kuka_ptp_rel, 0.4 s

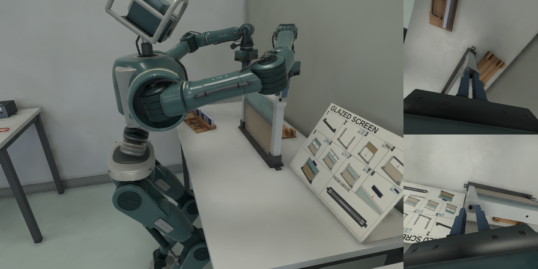R joints 104 20 -83 79 -79 104 -144, 498 -74 312, 0 0 -100, -42 91 0, 22. L joints 114 52 -100 86 -76 100 143, 495 315 299, 0 0 -100, 94 34 0, 9. Torso joints 348. Base. Camera 49 -962 608, 14 89 -43, 98 -18 -5

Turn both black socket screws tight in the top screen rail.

R: PTP_REL {A1 -0.96, A2 0.37, A3 -0.43, A4 0.96, A5 -0.62, A6 -0.98, A7 0.33}
L: GRIP(0.0)
